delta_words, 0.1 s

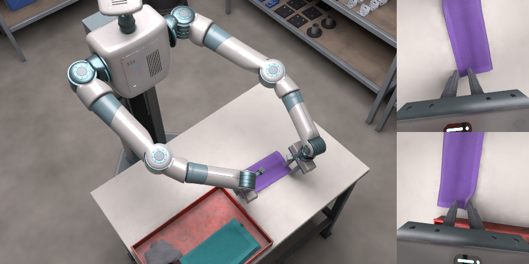R 95 1659 831, -1 95 30, 49 27 -83, 28. L 310 1659 941, -25 95 17, -43 -27 86, 28. Base. Camera 1690, -5 82 57, 100 6 0

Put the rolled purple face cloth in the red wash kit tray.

R right 2 up 27 near 1 tipnear 4 cw 1 tipright 2 L up 28 near 2 tipnear 3 tipright 2
